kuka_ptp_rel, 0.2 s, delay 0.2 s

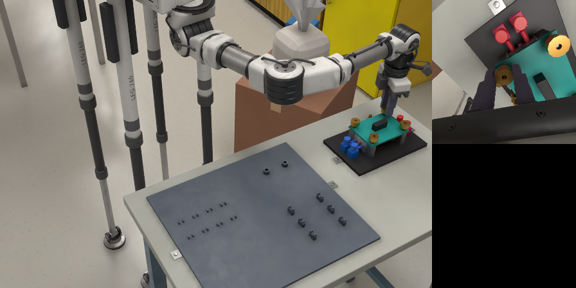R joints 10 94 -88 88 94 -92 24, 707 323 80, 1 1 -100, 82 -57 0, 24. Torso joints 664. Base. Camera 1258 -885 1038, -54 52 -66, 70 72 0

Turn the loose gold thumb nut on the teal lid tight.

PTP_REL {A1 -0.14, A2 -0.07, A3 -0.09, A4 -0.29, A5 -0.09, A6 0.35, A7 5.81}
GRIP(14.6)
